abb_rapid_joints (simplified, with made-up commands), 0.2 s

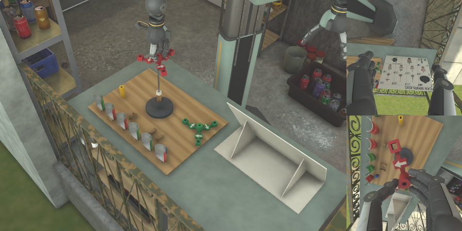R joints 118 22 90 129 64 13 -19, 152 -574 328, -1 0 -100, -70 71 1, 23, tips 0 -21 145, 23 17 147, 0 20 147, -23 17 146. L joints 128 2 -110 93 -69 37 23, 483 -47 447, 0 0 -100, 93 38 0, 126, tips 0 76 145, 23 -74 147, 0 -74 147, -23 -74 147. Torso joints 887. Camera 1229 -950 1232, -62 25 -75, 38 92 0
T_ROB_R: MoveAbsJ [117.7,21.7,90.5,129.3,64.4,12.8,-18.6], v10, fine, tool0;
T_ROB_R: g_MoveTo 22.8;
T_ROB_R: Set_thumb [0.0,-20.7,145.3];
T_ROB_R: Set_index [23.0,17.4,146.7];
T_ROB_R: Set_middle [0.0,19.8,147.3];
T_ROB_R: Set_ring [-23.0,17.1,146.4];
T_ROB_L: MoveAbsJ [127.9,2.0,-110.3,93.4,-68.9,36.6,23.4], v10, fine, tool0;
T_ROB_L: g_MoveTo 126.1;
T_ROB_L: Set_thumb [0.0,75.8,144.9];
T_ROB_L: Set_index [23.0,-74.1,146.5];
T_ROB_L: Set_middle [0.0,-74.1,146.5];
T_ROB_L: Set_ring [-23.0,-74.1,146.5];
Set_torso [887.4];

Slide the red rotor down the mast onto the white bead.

T_ROB_R: MoveAbsJ [117.5,21.9,91.1,129.4,64.3,12.2,-18.7], v30, fine, tool0;
T_ROB_R: g_MoveTo 7.5;
T_ROB_R: Set_thumb [0.0,-17.8,145.0];
T_ROB_R: Set_index [23.0,16.8,146.2];
T_ROB_R: Set_middle [0.0,16.0,146.3];
T_ROB_R: Set_ring [-23.0,17.2,146.4];
T_ROB_L: MoveAbsJ [127.9,2.2,-110.3,93.6,-68.9,36.5,23.5], v20, fine, tool0;
